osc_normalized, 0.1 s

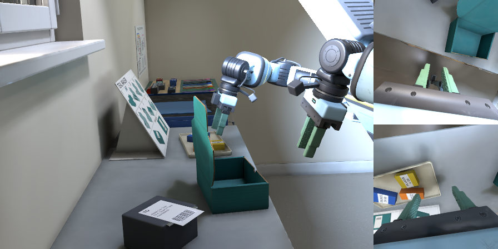R 567 -306 918, 32 1 -95, -2 100 1, 78. L 454 229 999, 27 -21 -94, 0 -98 22, 30. Base. Camera 788 1132 1282, -8 -97 -23, -99 9 -4

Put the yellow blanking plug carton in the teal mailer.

[-0.025, -0.171, -0.003, 0.003, 0.079, -0.008, -0.42, -0.001, 0.000, 0.004, -0.010, 0.003, -0.001, 0.45, 0.000, 0.000, 0.000]
